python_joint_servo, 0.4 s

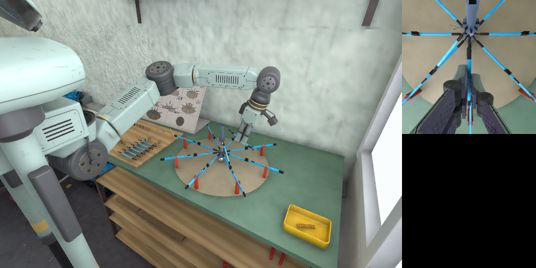R joints -3 113 94 80 71 106 15, 679 -291 154, 0 28 -96, 100 0 0, 3. Torso joints 598. Base. Camera 25 -530 562, 73 48 -50, 54 -84 -1
arm.servo_j([-0.055, 1.970, 1.638, 1.394, 1.239, 1.848, 0.257])
arm.gripper.move(0.003)
torso.move(0.598)
base.move(0.000, 0.000, 0.000)

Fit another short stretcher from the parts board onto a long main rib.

arm.servo_j([-0.097, 1.953, 1.646, 1.445, 1.255, 1.816, 0.251])
arm.gripper.move(0.000)
